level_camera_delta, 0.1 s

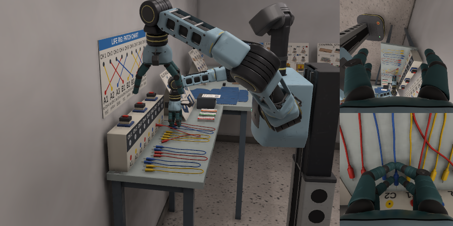R 26 601 1759, 2 100 -1, -23 0 -97, 0, tips 19 -8 128, 19 3 128, -19 11 130, -19 -11 130. L -35 234 1028, 1 98 21, -100 0 5, 112, tips 19 66 131, 19 -66 131, -19 -66 131, -19 66 131. Base. Camera 638, 0 29 96, 100 1 0

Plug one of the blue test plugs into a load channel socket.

R489457485499499501500t500515492i500478485m500472483r500529483 L500500500500500500500 B500500500
